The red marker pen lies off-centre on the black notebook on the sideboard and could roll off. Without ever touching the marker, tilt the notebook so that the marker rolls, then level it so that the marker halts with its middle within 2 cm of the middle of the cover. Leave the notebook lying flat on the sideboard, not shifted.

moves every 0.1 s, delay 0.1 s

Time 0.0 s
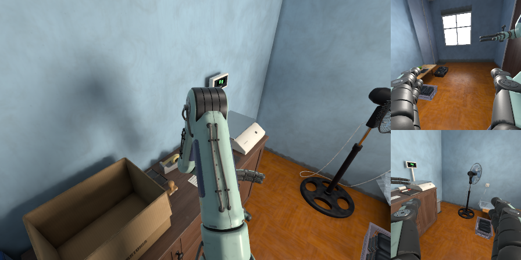C534 R623627238534510594594500466152t500408677i515590678m485590678e575538148 L551640359587510451451501413152t500592677i515409678m485409678e504551362

hold
Lt500502499i500498499m500498499
Lt500510494i500490495m500490495
Lt500520487i500480489m500480489
Lt500524482i500476484m500476484
Lt500520484i500481486m500481486
Lt500511490
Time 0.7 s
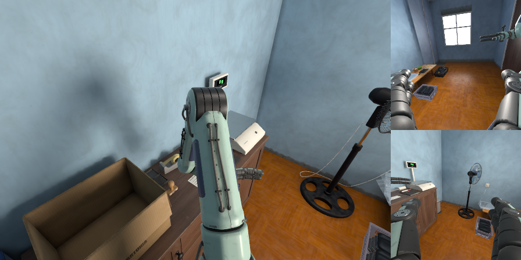C534 R623627238534510594594500466152t500408677i515590678m485590678e575538148 L551640359587510451451501413152t500613663i515389666m485389666e504551362

Lt500503497
hold
Lt500498501i500501500m500501500
L499497505499500502500t500495504i500505502m500505502
L497494513496499506500t500492507i500508505m500508505
L495491521494498511500t500490509i500509506m500509506
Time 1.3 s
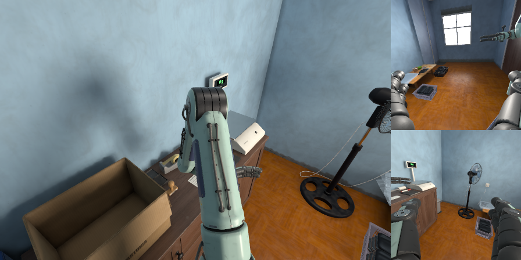C534 R623627238534510594594500466152t500408677i515590678m485590678e575538148 L551640360587511451451500413152t500618658i515386662m485386662e505551362

L493488527492498514500t500489509i500510508m500510508
L493486530491497515500t500489508i500511508m500511508
L493487531491496516500t500493505i500507505m500507505
L493488530491495516500t500494503i500505502m500505502
L493489529491495515500t500501500i500501501m500501501
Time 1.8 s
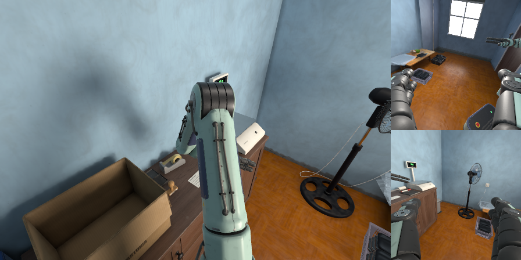C534 R623627238534510594594500466152t500408677i515590678m485590678e575538148 L547634374584525452458475413152t500603670i515399672m485399672e508546357

L493490529491494515500t500498501i500503502m500503502
L493490529492494515500t500499501i500502502m500502502
L493491528492493515500t500499500i500501500m500501500
L493492527492493515500t500489505i500508503m500508503
L494493527492492515500t500501500i500501501m500501501
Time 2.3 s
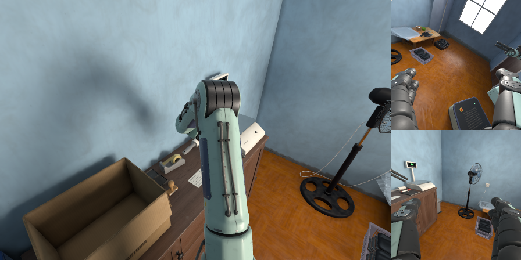C534 R623627238534510594594500466152t500408677i515590678m485590678e575538148 L543629390579542455478451416152t500600671i515402674m485402674e510544356

L494493527493492514500t500499501
L494494526493491514500t500499501i500501501m500501501
L494495526493491515500t500485507i500512505m500512505
L494496525493491515500t500501500i500499500m500499500
L495497525494490514500t500504498
